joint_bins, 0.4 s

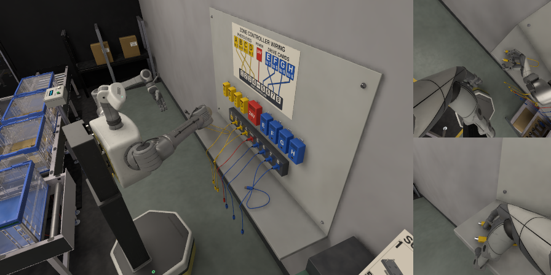R joints 94 3 -105 54 -108 20 -83, 653 300 789, -10 56 -82, 98 17 1, 31, tips 14 17 123, 17 83 125, 7 47 80, -11 43 71. L joints 11 86 -5 92 -60 89 -108, 463 408 990, -23 -89 -38, -37 -28 89, 104, tips 9 10 133, 25 -112 135, 6 -113 135, -11 -113 131. Torso joints 629. Base. Camera -129 -1095 1856, 42 68 -60, 81 -58 -10

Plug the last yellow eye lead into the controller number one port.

128 134 127 135 122 127 133 79 128 128 128 128 129 128 128 128 128 128 128 128 128 128 128 128 128 128 128 255 128 128 128 128 128 128 128 128 128 128 128 128 128 128 128 128
